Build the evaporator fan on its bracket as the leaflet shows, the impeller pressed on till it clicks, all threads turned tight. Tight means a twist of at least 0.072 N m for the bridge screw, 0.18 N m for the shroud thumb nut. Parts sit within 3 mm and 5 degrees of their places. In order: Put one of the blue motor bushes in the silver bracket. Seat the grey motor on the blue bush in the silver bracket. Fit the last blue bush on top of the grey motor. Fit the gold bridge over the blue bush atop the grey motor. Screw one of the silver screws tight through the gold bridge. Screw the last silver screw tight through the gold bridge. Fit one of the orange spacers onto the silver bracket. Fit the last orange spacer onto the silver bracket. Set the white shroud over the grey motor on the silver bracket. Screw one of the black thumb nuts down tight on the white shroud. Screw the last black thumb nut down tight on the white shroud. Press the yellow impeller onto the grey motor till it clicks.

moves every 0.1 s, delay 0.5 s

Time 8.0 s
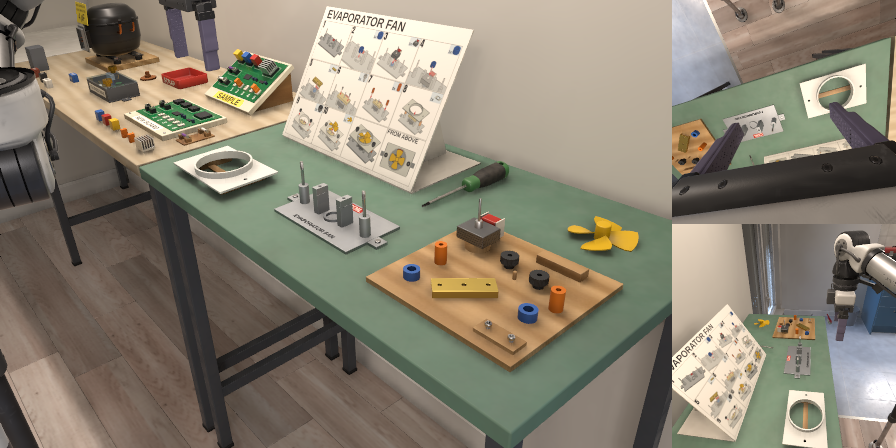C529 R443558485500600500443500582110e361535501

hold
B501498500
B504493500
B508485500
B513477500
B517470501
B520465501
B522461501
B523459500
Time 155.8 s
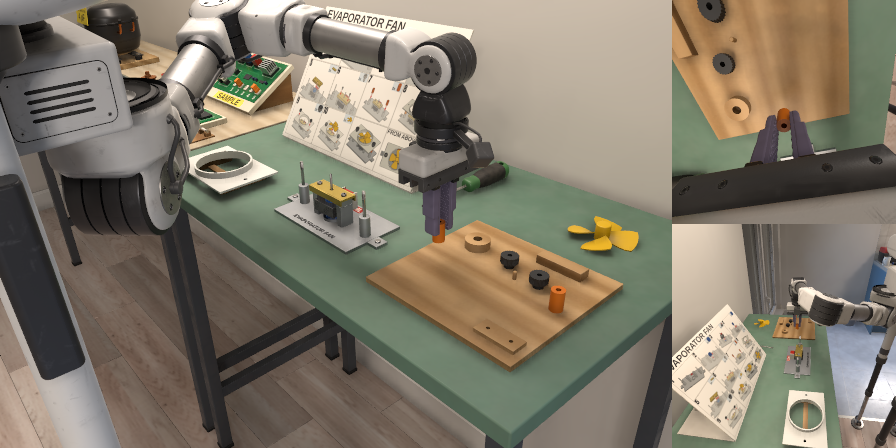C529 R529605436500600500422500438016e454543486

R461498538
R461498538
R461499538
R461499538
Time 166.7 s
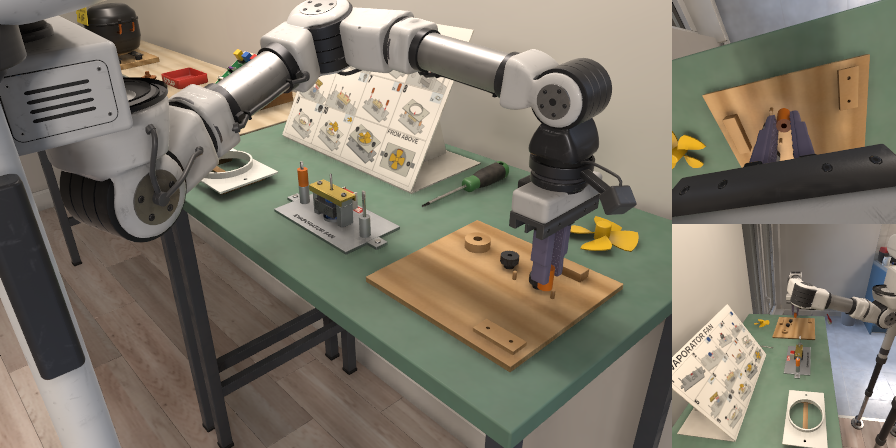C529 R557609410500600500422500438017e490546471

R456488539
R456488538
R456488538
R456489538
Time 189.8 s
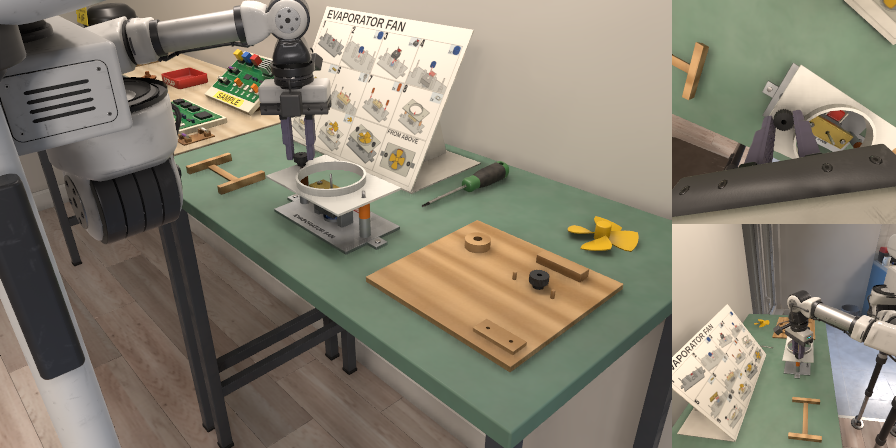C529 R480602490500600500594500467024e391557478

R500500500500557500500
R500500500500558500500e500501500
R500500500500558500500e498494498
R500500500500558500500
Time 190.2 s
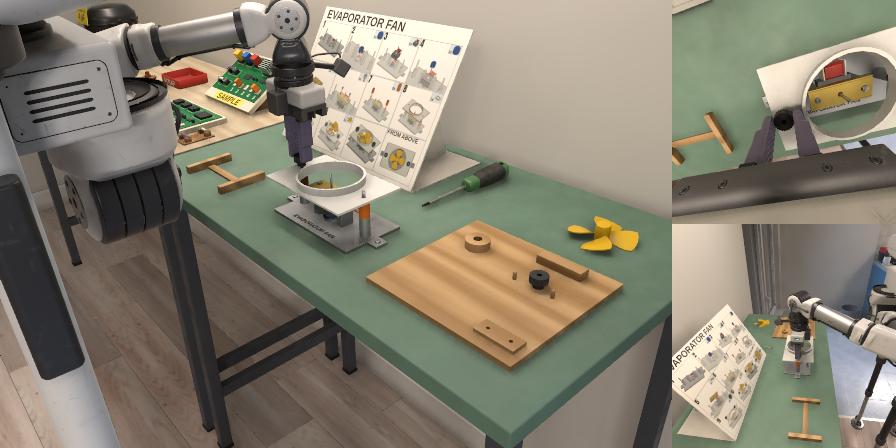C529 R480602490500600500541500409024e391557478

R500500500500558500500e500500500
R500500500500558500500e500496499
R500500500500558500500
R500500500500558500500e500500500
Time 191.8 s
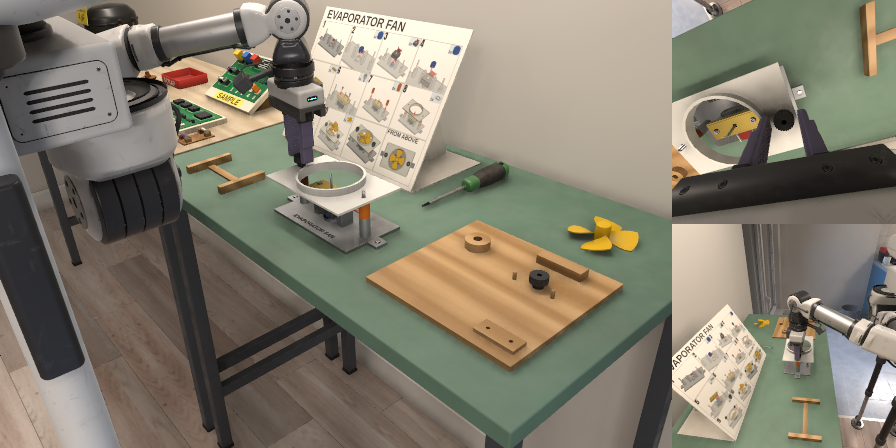C529 R480602490500600500451500587033e392559479

R500499500500441500500
R500500500500441500500
R500500500500441500500e499487496
R500500500500441500500
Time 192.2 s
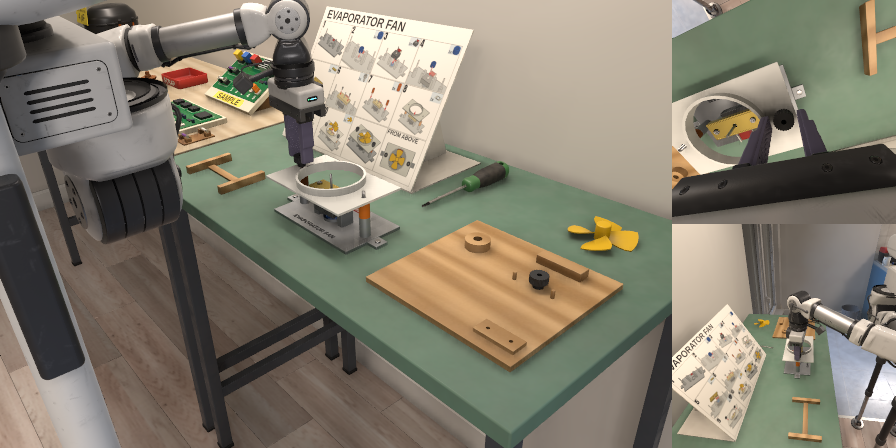C529 R480602490500600500434500575033e391555478

R500499500500441500500
R500500500500441500500
R500500500500441500500
R500500500500440499500e500489495
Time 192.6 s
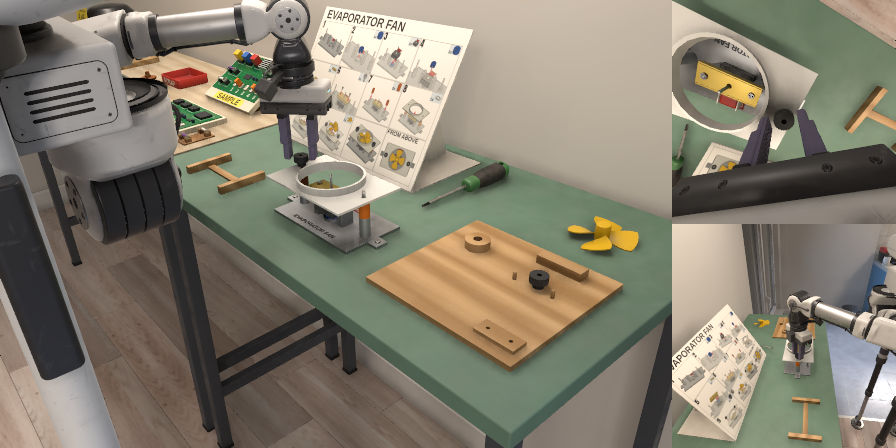C529 R480602490500600500400500503033e391549476

R500499500501440499500e498504500
R500499500500441500500e499504501
R500500500500441500500e500502501
R500500500500441500500e500499500
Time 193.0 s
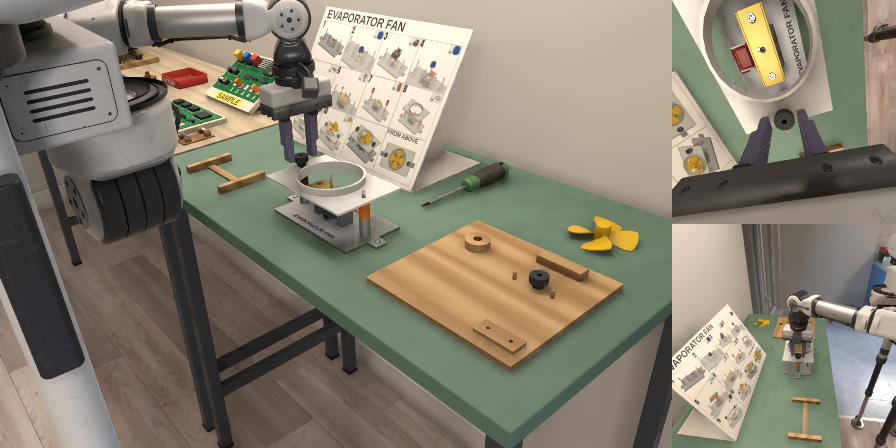C529 R480602490500600500430500428033e392542474

R500500500500441500500e499503501
R500500500500441500500e500502501
R500500500500441500500e500498499
R500500500500441500500e499501500
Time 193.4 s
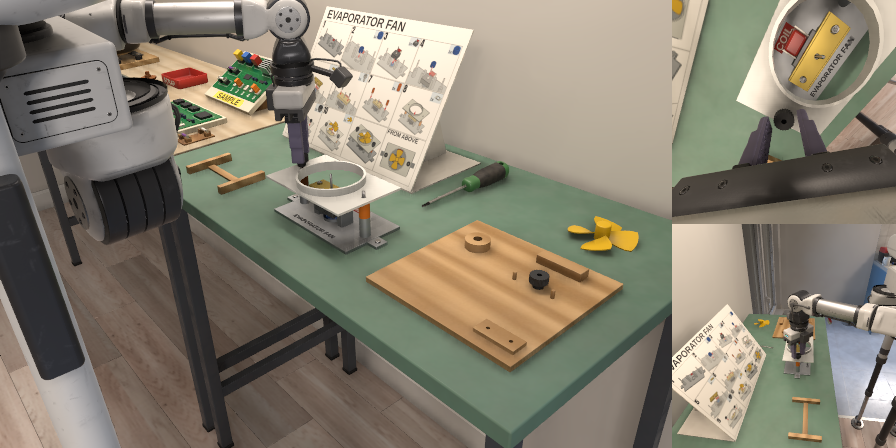C529 R480602490500600500507500400033e391542474

R500500500500441500500
R500500500500441500500e500502501
R500499500500441500482e500499500
R500500500500441500500e499503501
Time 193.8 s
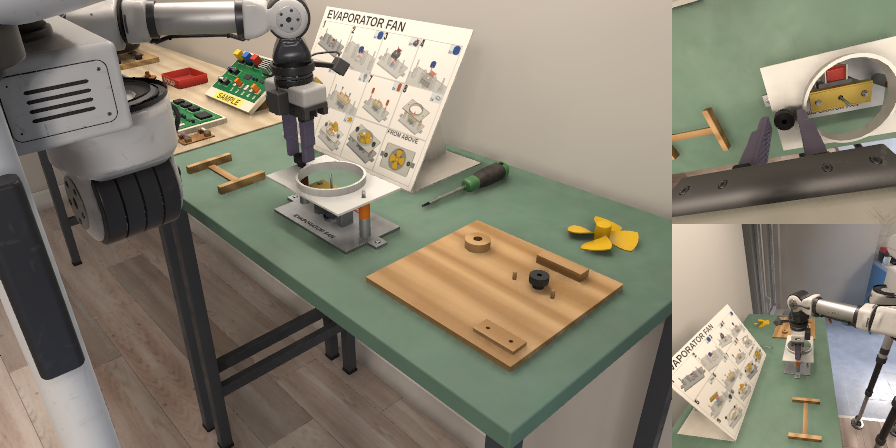C529 R480602490500600500578500438033e391542474

R500500500500444500500e500500500
R500500500500464500500
R500500500500485500500
hold
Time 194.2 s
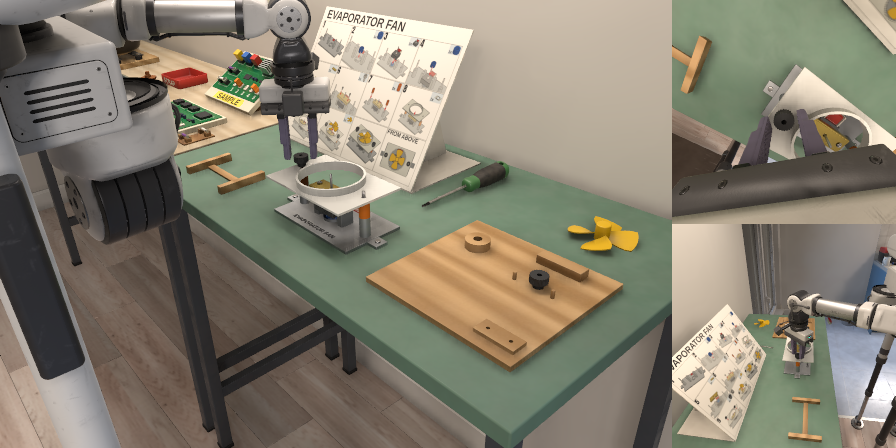C529 R480602490500600500599500516033e391542474

hold
hold
hold
R500500500500523500500
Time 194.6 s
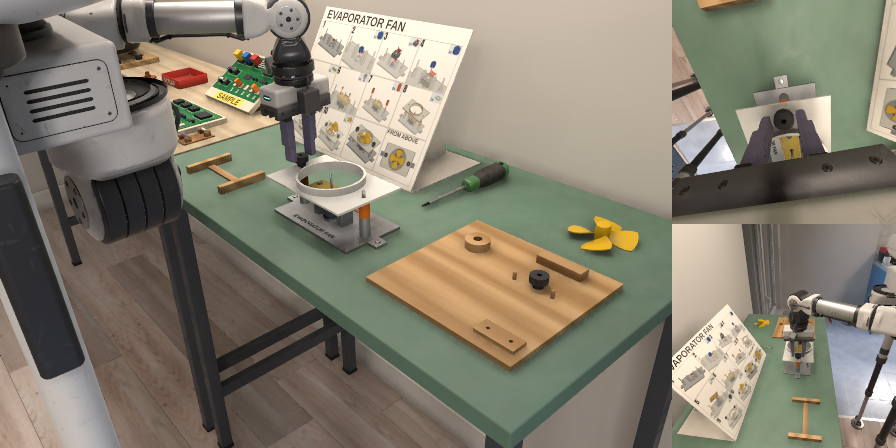C529 R480602490500600500571500571025e391542474

R500500500500546500500
R500500500500559500500e499524508
R500500500500559500500
R500500500500559500500
R500500500500559500500
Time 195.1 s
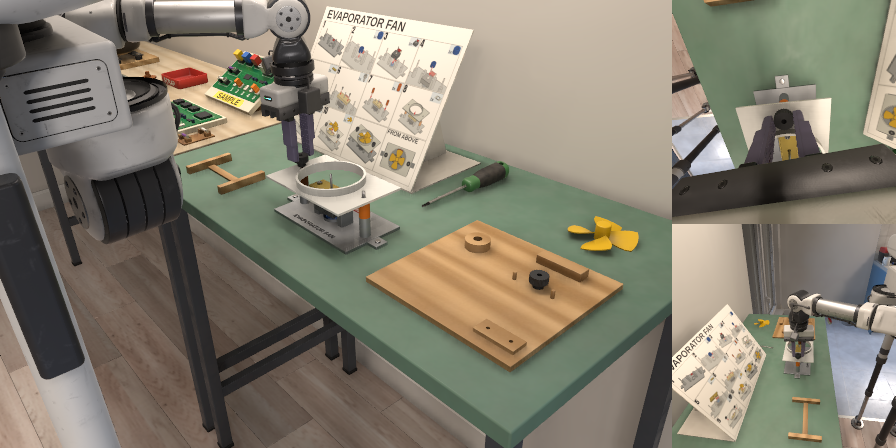C529 R480602490500600500577500564024e391542474

R500500500500559500500
R500500500500559500500
R500500500500559500500e500508502
R500500500500559500500e500500500
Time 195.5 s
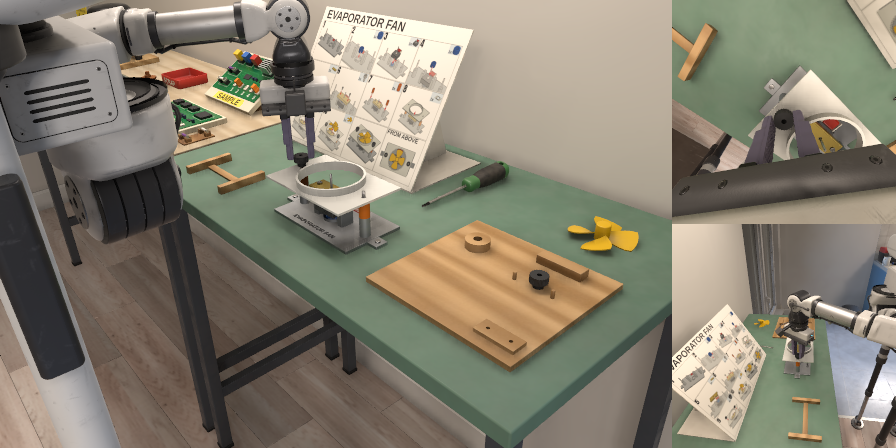C529 R480602490500600500599500487024e391551477

R500500500500559500500
R500500500500560500500e500500500
R500500500500560500500e499497499
R500500500500559500500
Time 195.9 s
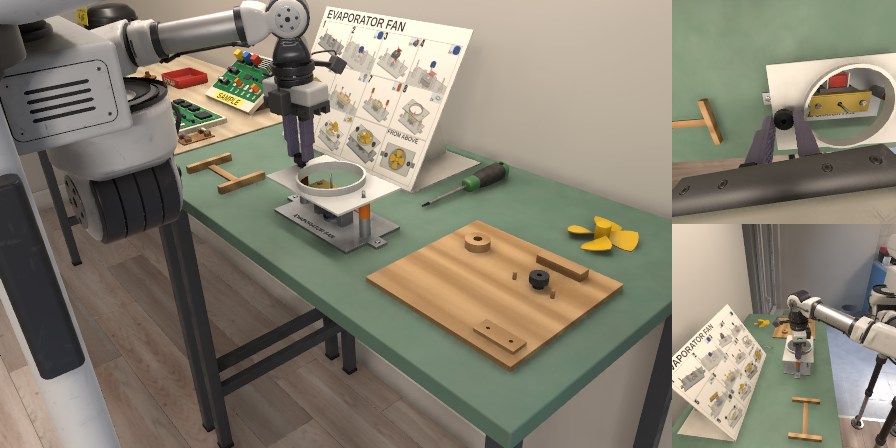C529 R480602490500600500557500418024e391557478

R500500501500559500500e500500500
R500500500500559500500e499497499
R500500500500559500500
R500500500500559500500e499502500
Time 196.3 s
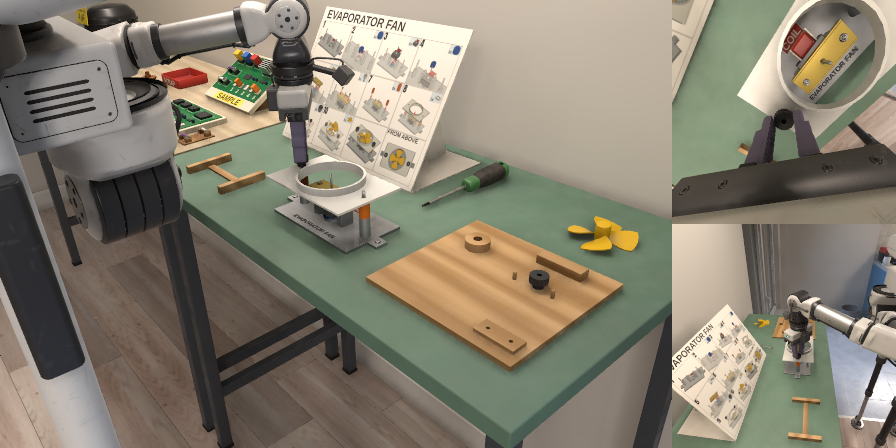C529 R480602490500600500477500403024e391556478

R500500500500560500500e499498499
R500500500500559500500
R500500501500559500500e500499500
R500500501500559500510e499496499
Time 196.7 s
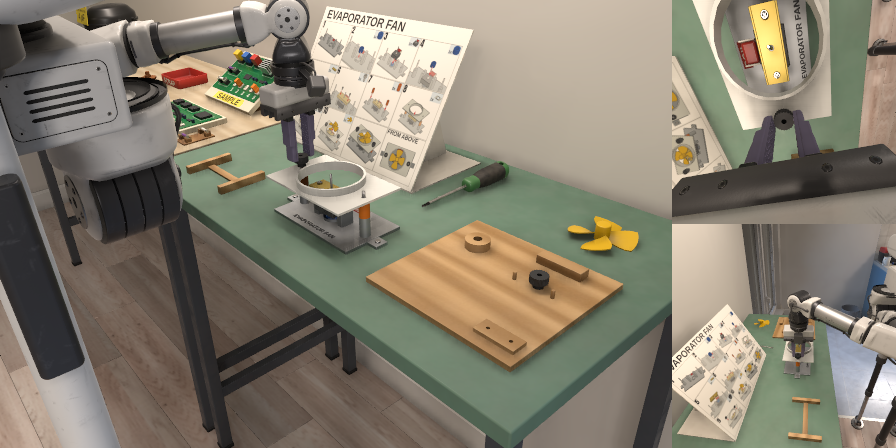C529 R480602490500600500413500451024e392557478

R500500500500559500509
R500500500500556500500
R500500500500537500500
hold
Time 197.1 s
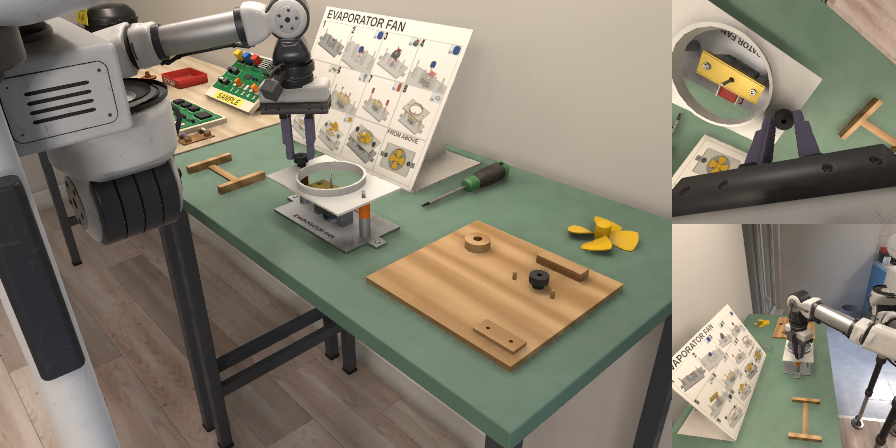C529 R480602490500600500405500531024e392558479

R500500500
R500500500500496500500
R500500500500477500500
R500500500500456500500
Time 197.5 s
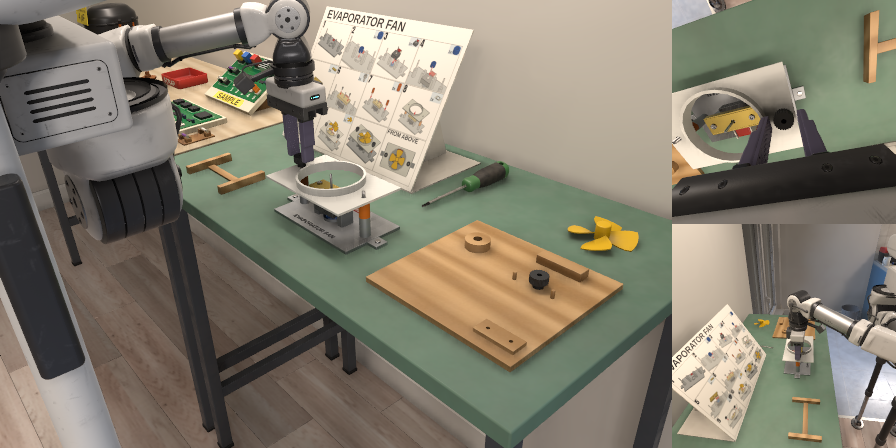C529 R480602490500600500449500586033e392560479

R500500500500443500500
R500500500500441500500
R500500500500441500500e498480494
R500500500500441499500
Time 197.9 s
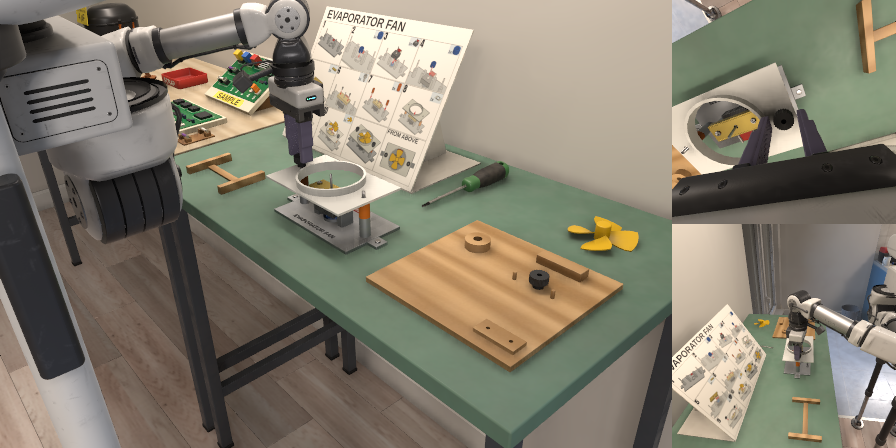C529 R480602490500600500441500581033e392559479

R500500500500441500500
R500500500500441500500
R500499500500441500500
R500500500500441500500
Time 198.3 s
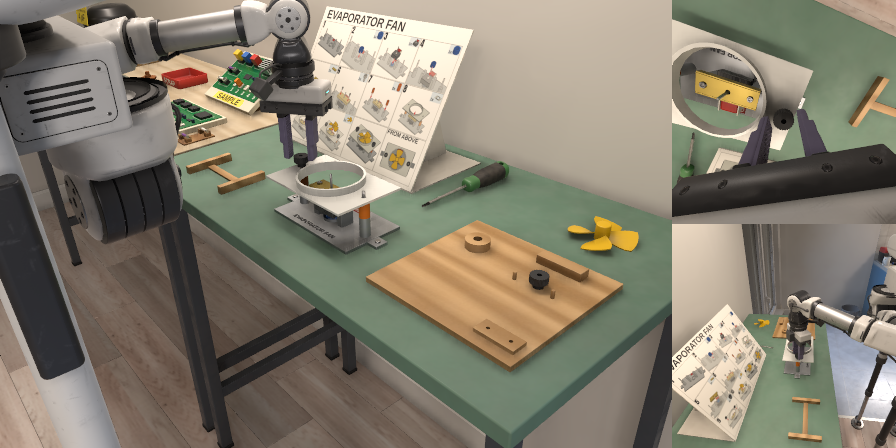C529 R480602490500600500401500513033e391552477

R500500500500441500500e500494498
R500500500500441500500
R500500500500441499500e499503500
R500500500501441500500e499499499
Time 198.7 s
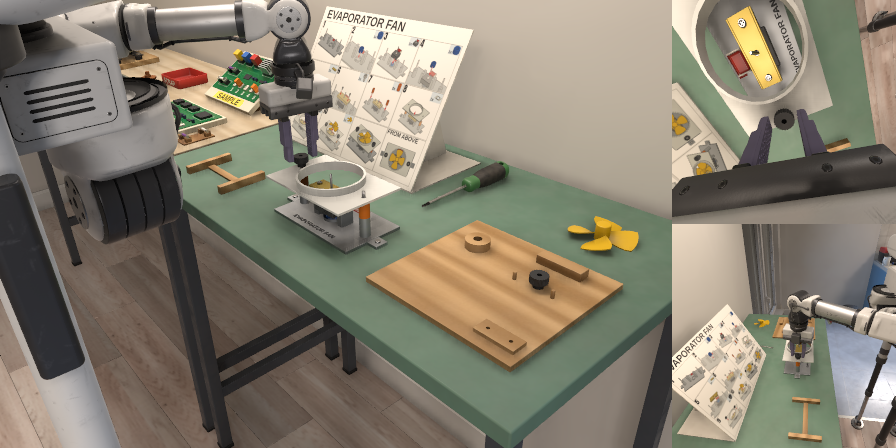C529 R480602490500600500423500436033e391544475

R500500500500441500500e500503501
R500500500500441500500e500499500
R500500500500440500500e499503501
R500500500500440500500e500502501
